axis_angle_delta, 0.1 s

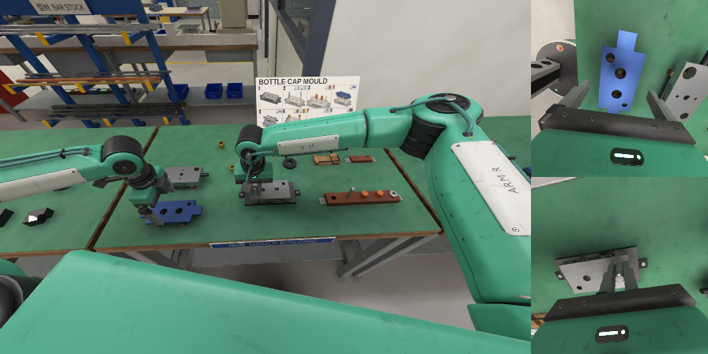R 468 110 56, 0 0 -100, -23 97 0, 15. L 361 375 69, 0 0 -100, 98 22 0, 107. Camera 130 16 550, 63 11 -77, 17 -98 0

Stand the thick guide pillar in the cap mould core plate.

right position: -0.1 0.0 -0.1; rotation: -0.68 0.73 -0.01 0.1; gripper: 2.8
left position: 0.0 0.0 0.0
